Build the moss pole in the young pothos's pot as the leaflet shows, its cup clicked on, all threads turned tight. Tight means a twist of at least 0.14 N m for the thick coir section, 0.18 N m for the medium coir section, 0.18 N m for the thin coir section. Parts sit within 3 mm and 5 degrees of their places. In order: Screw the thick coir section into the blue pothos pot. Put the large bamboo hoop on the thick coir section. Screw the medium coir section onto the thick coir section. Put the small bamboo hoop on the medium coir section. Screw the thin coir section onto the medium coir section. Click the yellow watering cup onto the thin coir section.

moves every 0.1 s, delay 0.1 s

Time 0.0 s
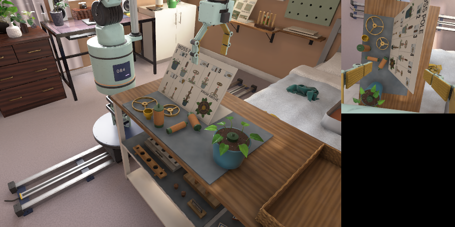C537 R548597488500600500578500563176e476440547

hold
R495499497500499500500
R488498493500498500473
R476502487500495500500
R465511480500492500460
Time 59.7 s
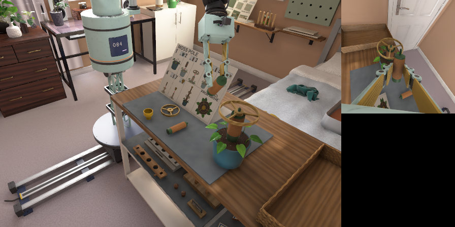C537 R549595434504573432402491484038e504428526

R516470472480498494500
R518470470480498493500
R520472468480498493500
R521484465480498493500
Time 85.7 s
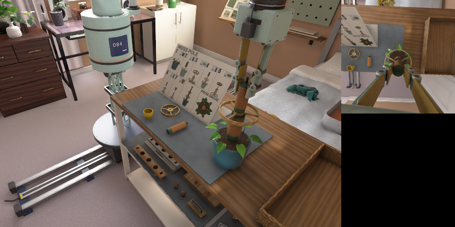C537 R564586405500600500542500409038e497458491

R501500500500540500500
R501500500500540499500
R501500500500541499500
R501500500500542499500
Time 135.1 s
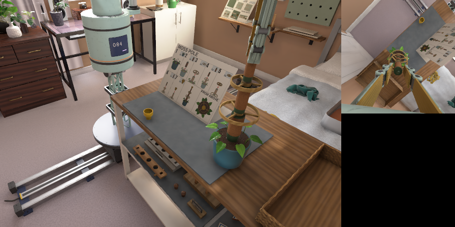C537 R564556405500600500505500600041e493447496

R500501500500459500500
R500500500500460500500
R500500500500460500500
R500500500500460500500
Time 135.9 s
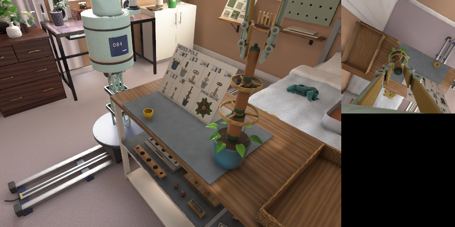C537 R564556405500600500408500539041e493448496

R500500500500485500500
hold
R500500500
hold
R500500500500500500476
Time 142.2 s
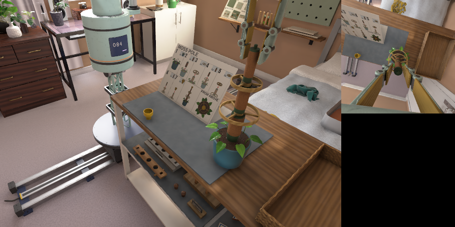C537 R564557405500600500583500444042e493447496

R500500500500460500500
R500500500500460500500
R500500500500460500500
R500500500500460500500
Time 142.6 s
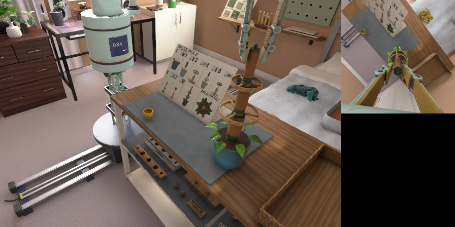C537 R564557405500600500600500500042e493447496

R500500500500459501500
R500500500500460501500
R500500500500460500500
R500500500500460500500
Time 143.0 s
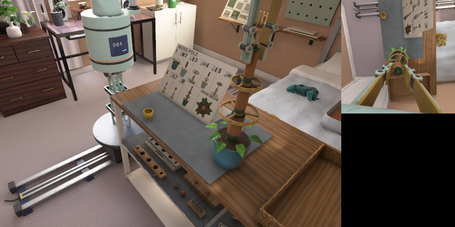C537 R564557405500600500582500557042e493448496

R500500500500460500500
R501500500500460500500
R500500500500459500500
R500500500500459500500
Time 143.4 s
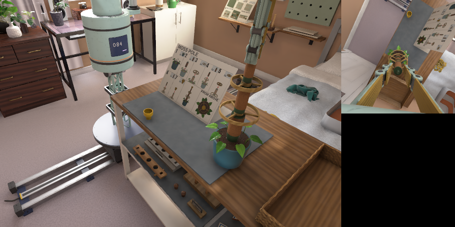C537 R564557405500600500535500594042e493448496

R500500500500460500500
R500501500500460500500
R500500500500460500500
R500500500500460500500
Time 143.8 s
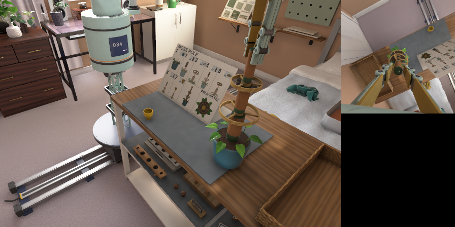C537 R564557405500600500476500597042e493448496

R500500500500460500500
R500500500500459500500
R500500500500459500500
R500500500500460500500
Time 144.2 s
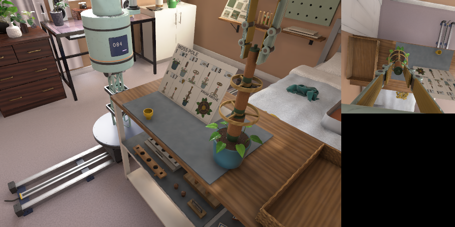C537 R564557405500600500425500566042e493448496

R500500500500462500500
R500500500500475500500
hold
R500500500500499500500
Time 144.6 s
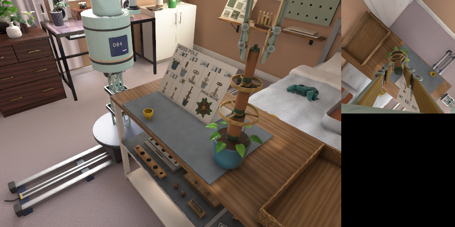C537 R564557405500600500404500526042e493448496

hold
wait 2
R499500500500500500475
hold
hold
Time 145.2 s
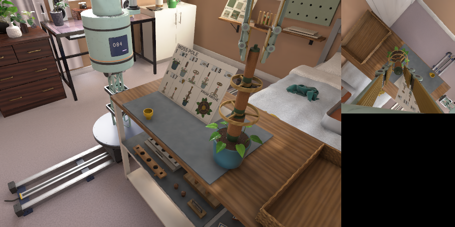C537 R564557405500600500404500526041e493448496

hold
hold
R500500501
R500500501500502500500
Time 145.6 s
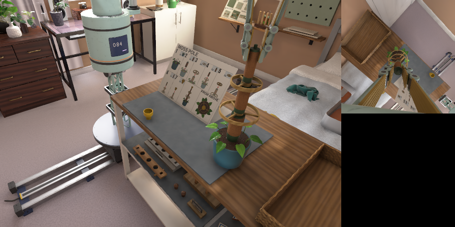C537 R564557405500600500404500526028e493448496

R500500500500515500500
R500501500500531500500
R500501500500540500500
R500501501500541500500
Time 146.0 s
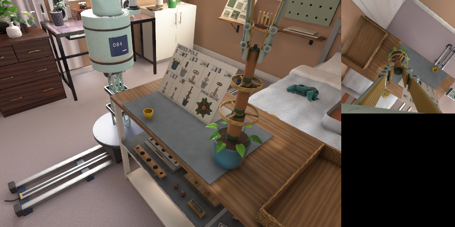C537 R564557405500600500416500554028e493448496

R500501500500541500500
R500501500500541500500
R500501500500541500500
R500501500500541500500
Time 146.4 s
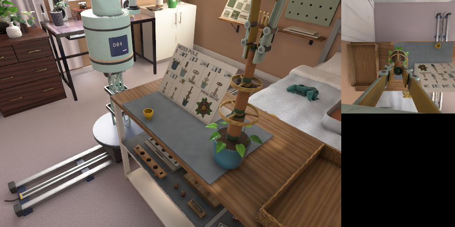C537 R564557405500600500463500593028e493448496

R500501501500541500500
R500501500500541500500
R500501501500541500500
R500501500500541500500
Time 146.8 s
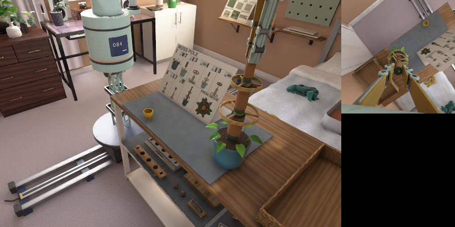C537 R564557405500600500523500597028e493447496

R500501501500541500500
R500501500500541500500
R500501500500541500500
R500501500500541500500
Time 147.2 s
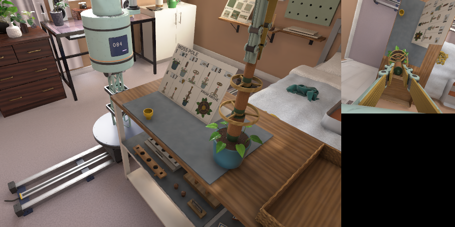C537 R564557405500600500575500567028e493447496

R500500501500541500500
R500500501500541500500
R500501501500541500500
R500501500500541500500
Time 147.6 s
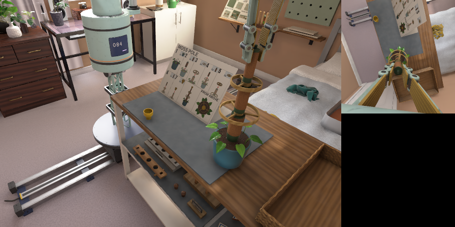C537 R564557405500600499599500512028e493447496

R500501500501541500500
R500501500501541500500
R500501501500542500500
R500501501500541500500
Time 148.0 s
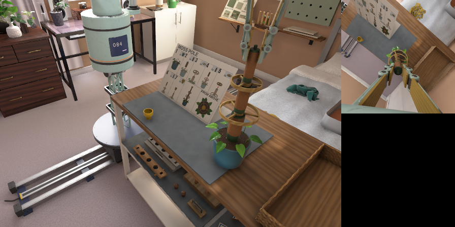C537 R564557405500600500588500452028e493447496

R500501501500541500500
R500501500501540500500
R500501500501532500500
R500502500500522500500
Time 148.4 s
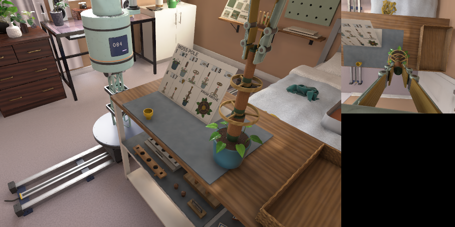C537 R564557405500600500546500411028e493447496

R500503501500516500500
R500503501500515500500
R500503500501515500500
R500503500501516500500
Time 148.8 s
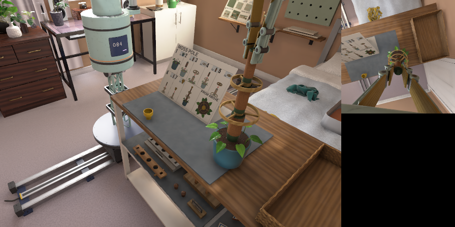C537 R564557405500600500522500402028e493447496

R500504500500516500500
R500504501500515500500
R500504501501515500500
R501504500501516500500
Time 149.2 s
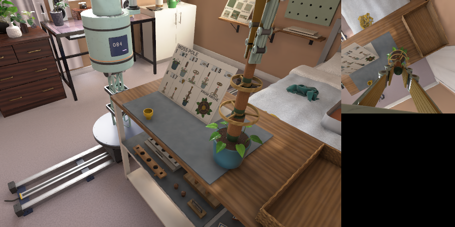C537 R564558405500600500499500400028e493447496

R500505500500516500500
R500505501500516500500
R500505501501517500500
R500505500501516500500
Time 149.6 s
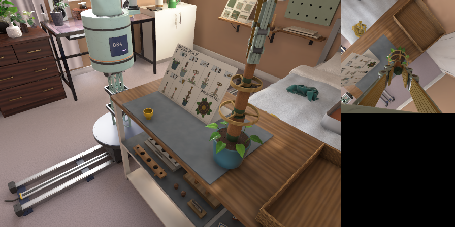C537 R564558405500600499476499403029e493447496

R501505500501510500500
R500504500500504500500
hold
hold
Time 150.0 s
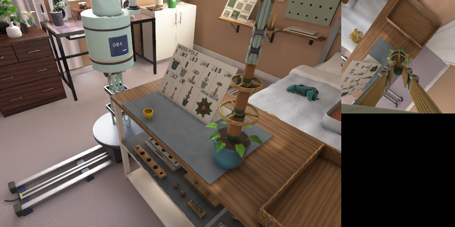C537 R564558405500600500465500406028e493447496

R500500500500500500500
hold
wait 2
R500500500500500500522
hold
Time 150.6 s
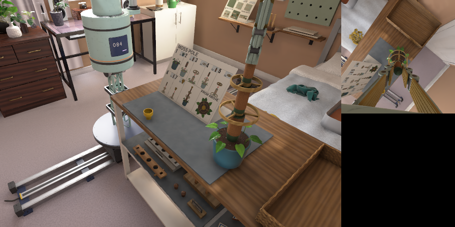C537 R564558405500600500465500406028e493447496

hold
hold
hold
hold
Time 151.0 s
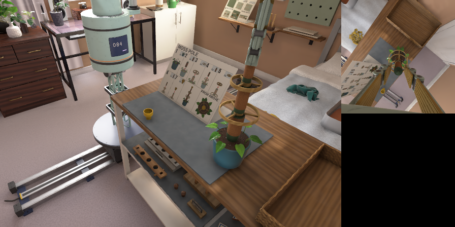C537 R564558405500600500465500406050e493447496

R501498500
R501492500
R500481501
R497465502
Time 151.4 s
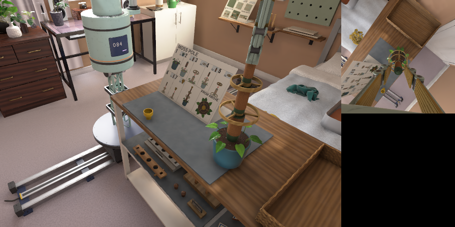C537 R564554405500600500465500406050e492446497

R492457505500501500503
R480465514
R469483522501500501504
R464503526
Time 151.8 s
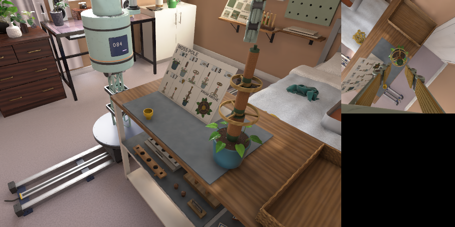C537 R557541411500600499464499407056e486433503

R464519526501500501503
R465530525
R466532524501500501503
R467534523
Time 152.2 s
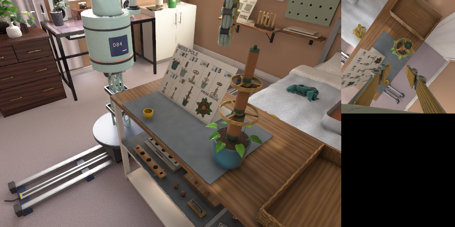C537 R542552422500600499464499407062e477421510

R469535522501500501503
R470537521
R470537521501500501504
R471538521
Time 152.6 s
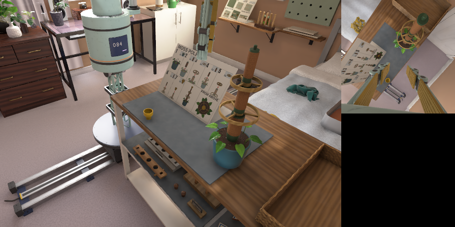C537 R529568431500600499464500407069e473417511

R471538521
R472539521
R471539521
R472539520
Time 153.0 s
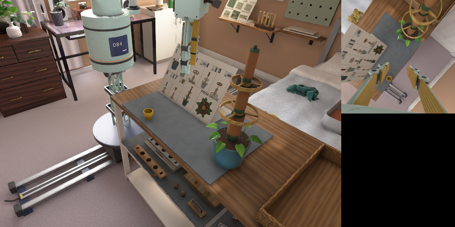C537 R517584440500600500464500407069e471417510

R472539520500500500503
R472539520
R472540520
R472540520501500501500
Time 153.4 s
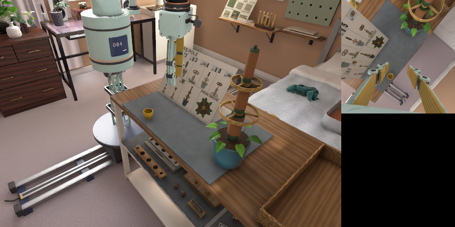C537 R505601448501600499464500407072e469420505

R472540520
R472539520
R472540520
R472541520
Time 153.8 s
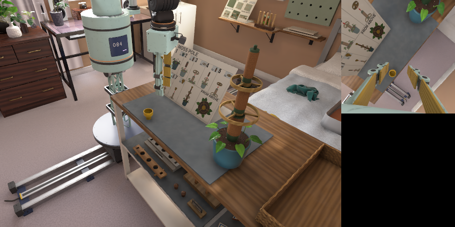C537 R493619457500600500464500407072e469426498

R473540520
R474541519
R475540518
R477537516
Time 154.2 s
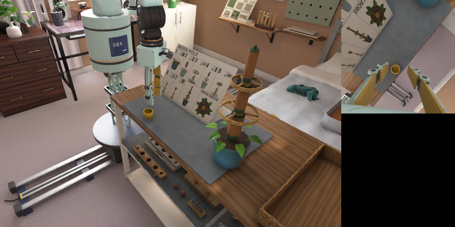C537 R482636465500600500465500407072e469437489

R482530513
R489521509
R495513504
R497506502
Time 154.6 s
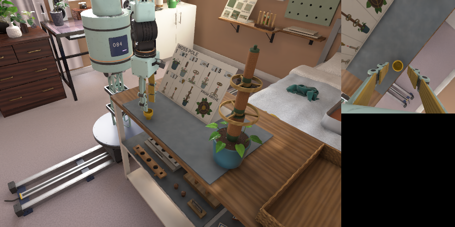C537 R477646469500600500465500406072e470445483

hold
hold
hold
R501508500
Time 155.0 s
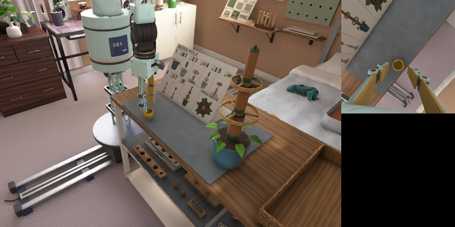C537 R476647469500600500465500407072e470445483

R501516500
R500523500
R499523500
R500518500
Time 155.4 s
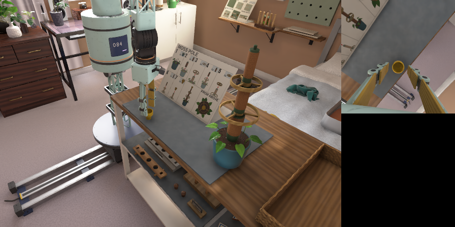C537 R477655469500600501464501407072e472453479

R500511500
R500504501
hold
hold
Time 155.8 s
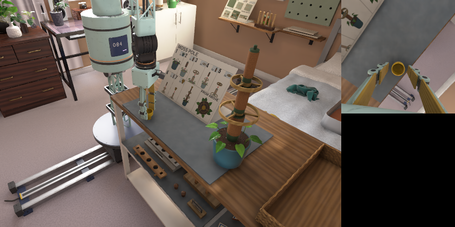C537 R477658469500600500464500407072e473456477

R500500500500500500463
hold
hold
hold
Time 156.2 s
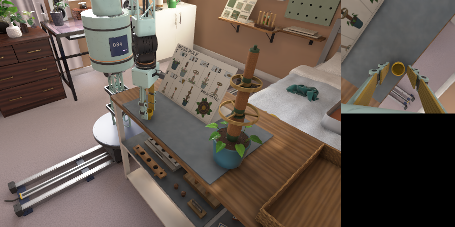C537 R477658469500600500464500407055e473456477

hold
hold
hold
hold
R500491500
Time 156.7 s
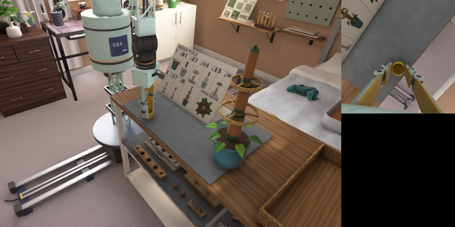C537 R477658469500600500464500407047e473456477

R501480499
R504464497
R509454493
R515450489
